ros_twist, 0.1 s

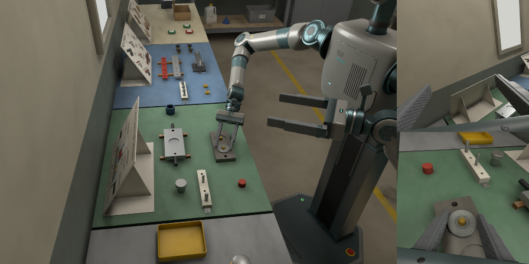R 507 -225 889, 52 58 -62, 74 -67 0, 57. L 585 185 1363, 66 -74 -7, -75 -66 -5, 128. Base. Camera 1071 744 1829, -33 -72 -61, -91 41 0

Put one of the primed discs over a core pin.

right_twist: {linear: {x: 0.000, y: 0.000, z: 0.000}, angular: {x: 0.00, y: 0.00, z: 0.00}}
right_gripper: {position: 0.072}
left_twist: {linear: {x: 0.000, y: 0.000, z: 0.000}, angular: {x: 0.00, y: 0.00, z: 0.00}}
left_gripper: {position: 0.128}
cmd_vel: {linear: {x: 0.000, y: 0.000}, angular: {z: 0.00}}
